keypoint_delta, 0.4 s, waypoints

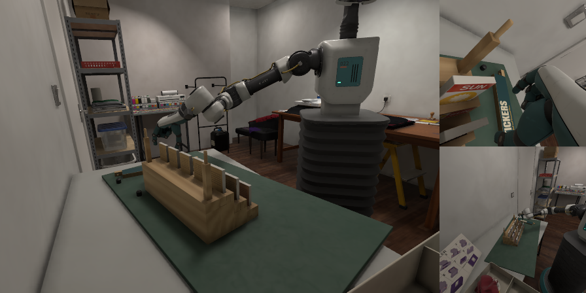R -212 232 832, -21 96 17, -97 -23 6, 45, tips 15 6 124, 15 88 126, 7 43 74, -10 40 66, -21 39 60. Base. Camera 387, -1 29 96, 100 4 0

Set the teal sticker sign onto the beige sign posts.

R461534577506504441526509519t500500500i500501500m500501500l499500500 B500500500
